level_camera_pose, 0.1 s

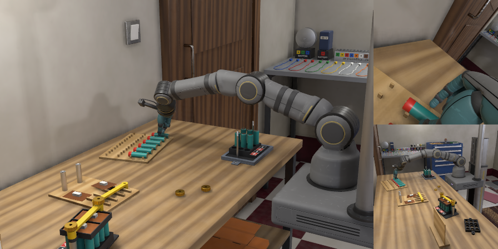R -106 544 1623, -25 97 9, 32 0 95, 12, tips 12 22 105, 13 56 106, 5 37 62. Base. Camera 573, -1 30 95, 100 3 0
R474636656475597509532500595012t500500500i500500500m500500500 B500500500

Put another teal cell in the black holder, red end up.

R473637656475596509532500595012
